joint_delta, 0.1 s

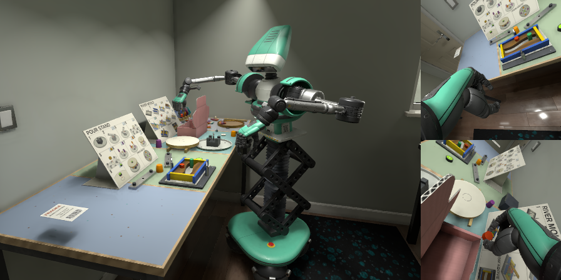R joints 54 103 -50 102 124 -57 -48, 439 -452 164, 1 0 -100, 77 64 1, 9, tips 15 30 124, 16 63 126, 7 44 67, -10 42 59, -22 41 54. L joints 113 102 -99 115 95 -60 -8, 445 415 174, 0 -2 -100, -94 34 0, 19, tips 15 -23 124, 15 -71 126, 6 -43 74, -10 -40 66, -21 -39 59. Torso joints 242. Base. Camera 994 1340 546, -38 -88 -29, -92 39 0

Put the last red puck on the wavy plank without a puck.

R577480444507464487529491t500505499i501494499m500500500r500500500l500500500 L501500501500500499500501t500500500i500500500m500500500r500500500l500500500 B500500500
